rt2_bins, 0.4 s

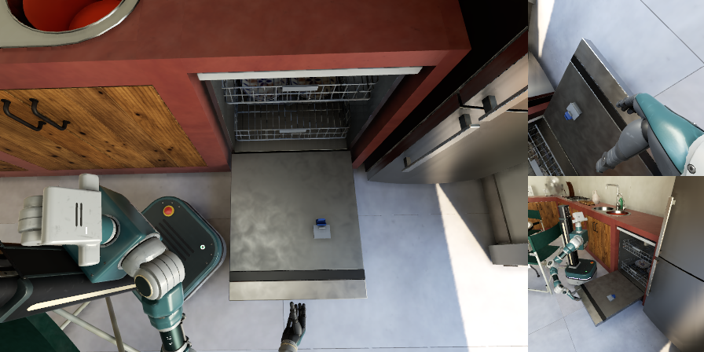R 235 -543 281, 72 67 -18, 16 -42 -89, 96, tips 15 -12 123, 21 106 124, 4 106 125, -13 107 122, -28 104 102. Camera 291 -348 1449, 19 21 -96, 69 -72 -2

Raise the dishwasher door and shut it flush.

0 113 108 69 141 138 112 0 128 128 128 128 128 128 128 128 128 128 128 128 128 128 128
